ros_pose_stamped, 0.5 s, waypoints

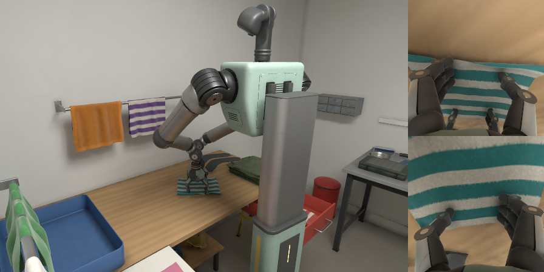R 569 2 799, -1 4 -100, 49 87 3, 85, tips 0 -52 145, 23 50 147, 0 50 147, -23 50 147. L 443 74 800, 1 -5 -100, 49 87 -4, 84, tips 0 52 145, 23 -50 147, 0 -50 147, -23 -50 147. Base. Camera -687 726 1550, 81 -50 -30, -52 -85 1
right_pose: {position: {x: 0.5692, y: 0.0018, z: 0.7994}, orientation: {x: -0.254, y: -0.967, z: -0.018, w: 0.010}}
right_gripper: {position: 0.0846}
right_thumb: {thumb_x: 0.0000, thumb_y: -0.0519, thumb_z: 0.1449}
right_index: {index_x: 0.0230, index_y: 0.0498, index_z: 0.1467}
right_middle: {middle_x: 0.0000, middle_y: 0.0504, middle_z: 0.1465}
right_ring: {ring_x: -0.0230, ring_y: 0.0498, ring_z: 0.1466}
left_pose: {position: {x: 0.4433, y: 0.0738, z: 0.8001}, orientation: {x: 0.255, y: 0.967, z: -0.022, w: 0.009}}
left_gripper: {position: 0.0840}
left_thumb: {thumb_x: 0.0000, thumb_y: 0.0516, thumb_z: 0.1455}
left_index: {index_x: 0.0230, index_y: -0.0499, index_z: 0.1468}
left_middle: {middle_x: 0.0000, middle_y: -0.0501, middle_z: 0.1467}
left_ring: {ring_x: -0.0230, ring_y: -0.0499, ring_z: 0.1467}
base: {forward: 0.0000, left: 0.0000, turn_left: 0.000}

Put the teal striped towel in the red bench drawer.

right_pose: {position: {x: 0.5682, y: 0.0024, z: 0.7954}, orientation: {x: -0.254, y: -0.967, z: -0.018, w: 0.010}}
right_gripper: {position: 0.0792}
right_thumb: {thumb_x: 0.0000, thumb_y: -0.0476, thumb_z: 0.1447}
right_index: {index_x: 0.0230, index_y: 0.0478, index_z: 0.1467}
right_middle: {middle_x: 0.0000, middle_y: 0.0484, middle_z: 0.1465}
right_ring: {ring_x: -0.0230, ring_y: 0.0478, ring_z: 0.1466}
left_pose: {position: {x: 0.4436, y: 0.0734, z: 0.7974}, orientation: {x: 0.256, y: 0.966, z: -0.022, w: 0.009}}
left_gripper: {position: 0.0797}
left_thumb: {thumb_x: 0.0000, thumb_y: 0.0484, thumb_z: 0.1454}
left_index: {index_x: 0.0230, index_y: -0.0489, index_z: 0.1468}
left_middle: {middle_x: 0.0000, middle_y: -0.0481, middle_z: 0.1467}
left_ring: {ring_x: -0.0230, ring_y: -0.0489, ring_z: 0.1467}
